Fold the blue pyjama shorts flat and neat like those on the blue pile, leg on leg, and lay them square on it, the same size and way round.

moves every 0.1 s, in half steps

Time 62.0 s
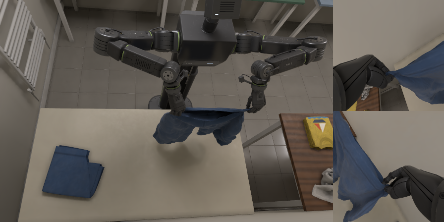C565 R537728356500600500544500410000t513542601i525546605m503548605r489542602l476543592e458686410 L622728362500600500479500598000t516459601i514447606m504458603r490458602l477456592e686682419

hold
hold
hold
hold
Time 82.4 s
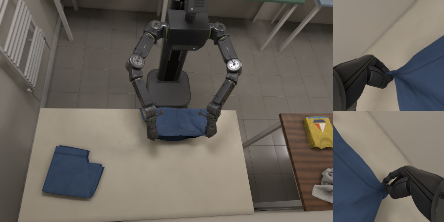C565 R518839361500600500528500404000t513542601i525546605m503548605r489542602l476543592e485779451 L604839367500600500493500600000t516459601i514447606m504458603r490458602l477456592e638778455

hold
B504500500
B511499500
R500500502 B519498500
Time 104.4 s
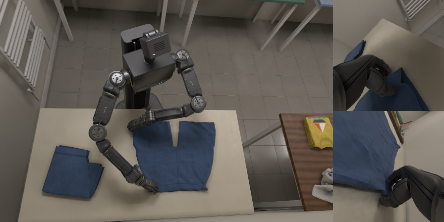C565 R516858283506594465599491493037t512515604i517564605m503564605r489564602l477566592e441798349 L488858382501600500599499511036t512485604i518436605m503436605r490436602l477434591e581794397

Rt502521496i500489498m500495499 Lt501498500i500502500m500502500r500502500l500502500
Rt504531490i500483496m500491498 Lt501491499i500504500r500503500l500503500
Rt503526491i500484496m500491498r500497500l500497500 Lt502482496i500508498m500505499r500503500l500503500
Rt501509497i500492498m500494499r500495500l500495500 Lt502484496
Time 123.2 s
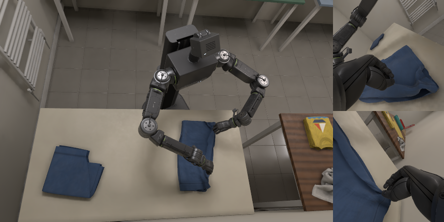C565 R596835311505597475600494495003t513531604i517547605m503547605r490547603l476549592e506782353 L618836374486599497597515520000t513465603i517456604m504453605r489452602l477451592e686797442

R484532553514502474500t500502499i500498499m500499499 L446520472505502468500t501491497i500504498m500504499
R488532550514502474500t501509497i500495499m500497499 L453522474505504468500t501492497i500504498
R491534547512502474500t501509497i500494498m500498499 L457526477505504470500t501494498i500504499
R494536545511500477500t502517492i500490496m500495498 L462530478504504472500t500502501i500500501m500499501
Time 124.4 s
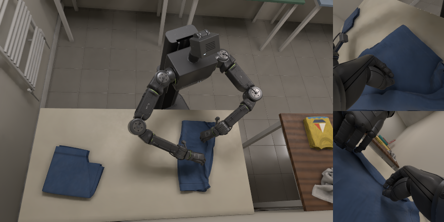C565 R595852327536593489592463491002t512532604i518547605m503547605r490547603l476549592e492798360 L605852365525597504595474515001t512468604i518453606m504454605r489453602l477451592e668792417

R501502506
hold
hold
hold
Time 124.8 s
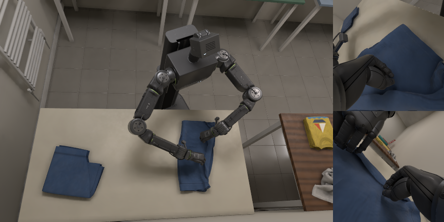C565 R595852328536592489592463491002t512532604i517546605m503547605r490547602l476549592e492798360 L605852365526597504595474515001t512468604i518453606m504454605r489453602l477451592e668792417

hold
L503498503
R503496503
hold
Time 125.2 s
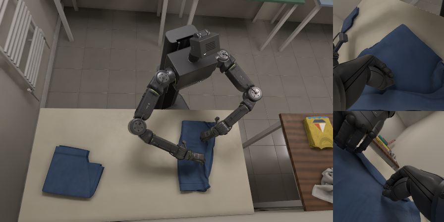C565 R595852328536593489592463491002t512532604i517546605m503547605r490547603l476549592e492798360 L605852365526597504595474515001t512468604i518453606m504454605r489453602l477451592e668792417

L501500504
hold
hold
R505506503 L503504503
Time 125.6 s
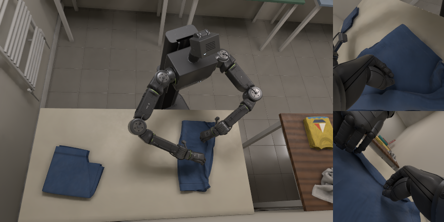C565 R595852328536593489592463491002t512532604i517546605m503547605r490547602l476549592e492797360 L605852365526597504595474515001t512468604i518453606m504454605r489453602l477451592e668792417

R507512504 L507510502
R511518503 L511516503
R513518503 L513518503
R517514504 L515514504
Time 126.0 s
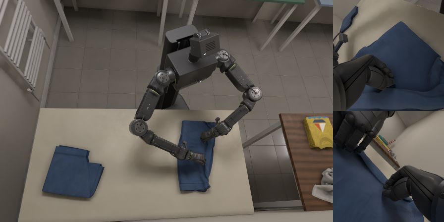C565 R597855328536593489592463491002t512532604i517546605m503547605r490547602l476549592e494799360 L607855366526597504595474515001t512468604i518453606m504454605r489453602l477451592e668793418

R524508505 L519510504e508500506
R532502505 L528504504
R538500503 L536500504
R548498505 L544498504
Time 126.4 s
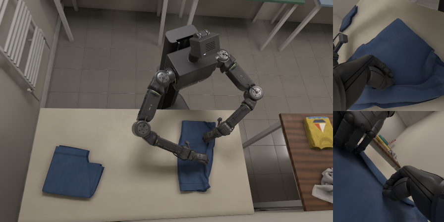C565 R602856328536593489592463491002t512532604i517546605m503547605r490547602l476549592e498799358 L611855366526597504595474515001t512467604i518453606m504454605r489453602l477451592e670793419

R554496503e551492481 L550498504
R561498504 L557500505
R564498503 L559500506
R565498505 L561498506
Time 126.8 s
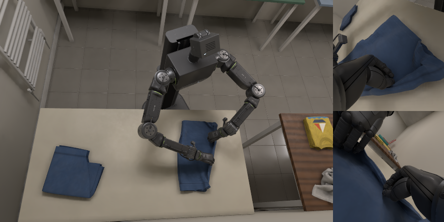C565 R612856328536593490592463491002t512532604i517546605m503547605r490547602l476549592e506798355 L620856366526597504595474515001t512467604i518453606m504454605r489453602l477451592e674793424

R565496505 L559498504
R563496503 L557496505
R558494502 L554496503
R554492503 L552492504
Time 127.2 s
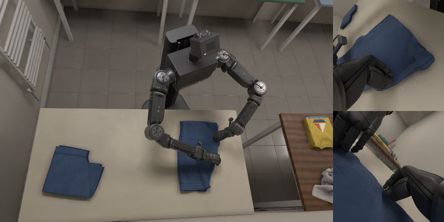C565 R622855328536593490592463491002t512532604i517546605m503547605r490547602l476549592e516799354 L630855367525597504595474515001t512467604i518453606m504454605r489453602l477451592e678793428

R550486504 L548488503
R544478504e542488496 L542480504e513486513
R536470504 L536472504
R530460505 L530462503
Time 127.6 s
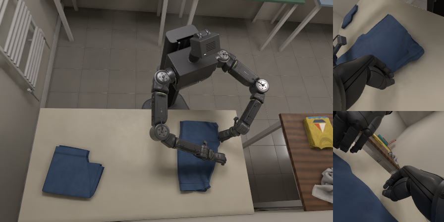C565 R628853328536593489592463491002t512532604i517546605m503547605r490547602l476549592e523797353 L636853367526597504595474515001t512467604i518453606m504454605r489453602l477451592e681792431

R524454506 L528454504
R520450505 L521450503
R515452504 L517454504e505472503
R509466504 L511466503e501474498
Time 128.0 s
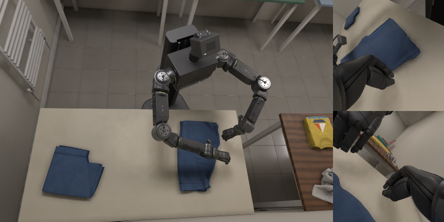C565 R632845328536593489592463490002t512532604i517546605m503547605r490547602l476549592e525794352 L641845367526597503595474515001t512467604i518453606m504454605r489453602l477451592e683788433

hold
hold
hold
hold
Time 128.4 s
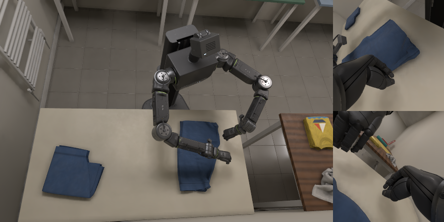C565 R633843328536593489592463491002t512532604i517546605m503547605r490547602l476549592e526793352 L641843367526597504595474515001t512467604i518453606m504454605r489453602l477451592e683785433

R499498504
hold
hold
L496498501
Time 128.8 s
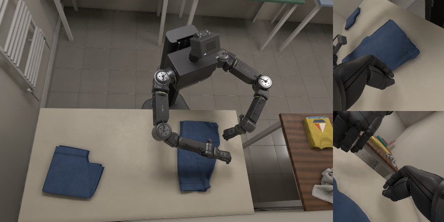C565 R633843329536593489592463491002t512532604i517546605m503547605r490547602l476549592e526793352 L641843367526597504595474515001t512467604i518453606m504454605r489453602l477451592e683785433

hold
hold
hold
hold
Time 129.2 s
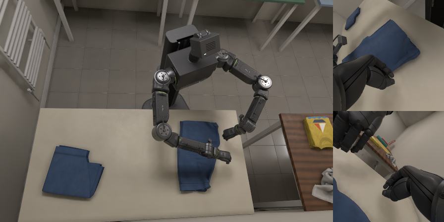C565 R633843329536593489592463491002t512532604i517546605m503547605r490547602l476549592e526793352 L641843367526597504595474515001t512467604i518453606m504454605r489453602l477451592e683785433

B501500496
B503501485
B505503468
B508504452
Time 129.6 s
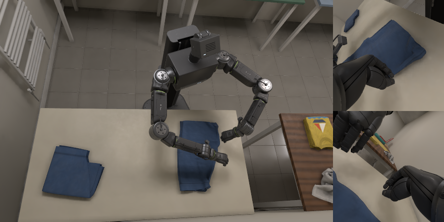C565 R626843324535593487592463485002t512532604i517546605m503547605r490547602l476549592e522793353 L636843362526597502596474509001t512467604i518453606m504454605r489453602l477451592e682786427

B511505439
B513505432
B513505429
B512505431
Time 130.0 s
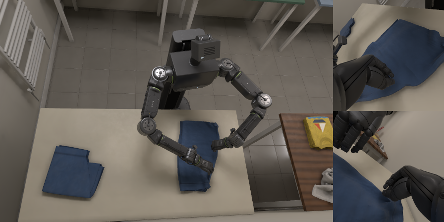C565 R600843310532593480587463467002t512532604i517546605m503547605r490547602l476549592e505793359 L618843345526597497596474490001t512467604i518453606m504454605r489453602l477451592e676786402

B510505437
B509504448
B506503463
B503502481
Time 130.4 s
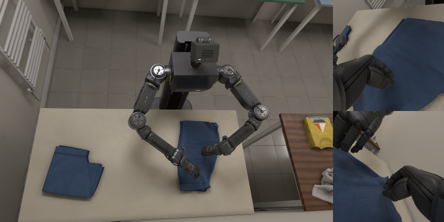C565 R581843304530593476582463456002t512532604i517546605m503547605r490547602l476549592e492793367 L604843337525597494594474477001t512467604i518453606m504454605r489453602l477451592e668785383

hold
hold
hold
L500500500
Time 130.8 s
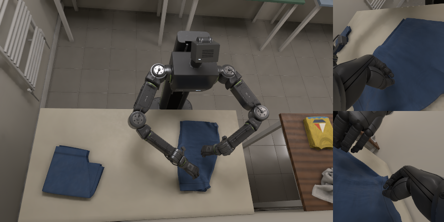C565 R581843305529593476582463456002t512532604i517546605m503547605r490547602l476549592e491793368 L604843337525597493594474477001t512467604i518453606m504454605r489453602l477451592e668785382

hold
hold
hold
R495492503500504502500t500496500i500504500m500504500r500504500l500504500 L503494497500494502500t500503500i500497500m500497500r500497500l500497500
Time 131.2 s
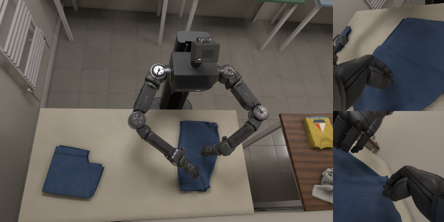C565 R581843304529593476581463456002t512532604i517546605m503547605r490547602l476549592e491793368 L604843337525597493594474477001t512467604i518453606m504454605r489453602l477451592e668786382

R486488501502508501500t500491500i500510500m500509500r500509500l500508500 L506488490499486502500t500509500i500492500m500491500r500492500l500492500
R479484499505512503500t500485500i500515500m500511499r500514500l500513500 L508484484499478504500t500514500i500486500m500486500r500487500l500488500
R475482500507514502500t500482500i500517500m500514500r500517500l500513500 L510482481499474504500t500518500i500484500m500483500r500484500l500487500
R475480498507514504500t500481500i500519500m500515500r500518500l500518500 L511480479499472506500t500519500i500482500m500482500r500482500l500482500
